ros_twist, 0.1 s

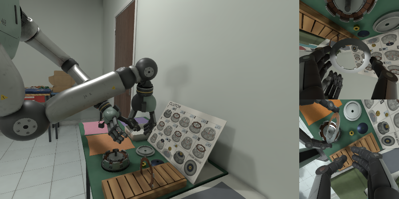R 545 -146 230, 8 20 -98, 91 -42 -1, 11, tips 0 -14 144, 23 14 146, 0 15 147, -23 14 146. L 525 -38 166, 51 -58 -63, 75 66 -1, 103, tips 0 63 145, 23 -53 146, 0 -57 146, -23 -53 147. Base. Camera 296 -658 458, 46 86 -19, 89 -46 7

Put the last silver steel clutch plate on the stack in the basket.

right_twist: {linear: {x: -0.004, y: -0.049, z: -0.036}, angular: {x: -0.01, y: -0.03, z: 0.31}}
right_gripper: {position: 0.013}
right_thumb: {thumb_x: 0.000, thumb_y: 0.000, thumb_z: 0.000}
right_index: {index_x: 0.000, index_y: 0.000, index_z: 0.000}
right_middle: {middle_x: 0.000, middle_y: 0.000, middle_z: 0.000}
right_ring: {ring_x: 0.000, ring_y: 0.000, ring_z: 0.000}
left_twist: {linear: {x: -0.031, y: 0.024, z: -0.022}, angular: {x: 0.42, y: 0.36, z: -0.07}}
left_gripper: {position: 0.088}
left_thumb: {thumb_x: 0.000, thumb_y: 0.000, thumb_z: 0.000}
left_index: {index_x: 0.000, index_y: 0.000, index_z: 0.000}
left_middle: {middle_x: 0.000, middle_y: 0.000, middle_z: 0.000}
left_ring: {ring_x: 0.000, ring_y: 0.000, ring_z: 0.000}
cmd_vel: {linear: {x: 0.000, y: 0.000}, angular: {z: 0.00}}
